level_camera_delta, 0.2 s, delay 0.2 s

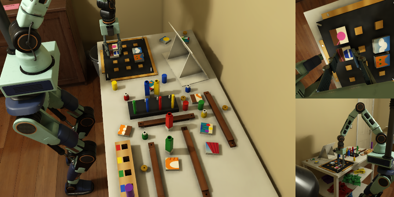R -223 893 1197, 0 100 -1, 99 0 17, 49. Base. Camera 1730, -3 73 68, 100 4 0

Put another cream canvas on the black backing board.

R500502500500500500515 B500500500
